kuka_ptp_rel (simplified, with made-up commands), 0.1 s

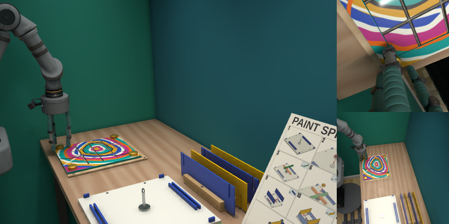R joints -78 71 17 137 3 32 -26, 337 209 35, -3 8 -100, 26 -96 -9, 56. Torso joints 682. Base. Camera 138 -1195 522, 42 87 -27, 89 -45 -5

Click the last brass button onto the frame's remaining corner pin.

PTP_REL {A1 -0.57, A2 -0.36, A3 0.12, A4 -0.21, A5 -2.07, A6 -0.20, A7 2.77}
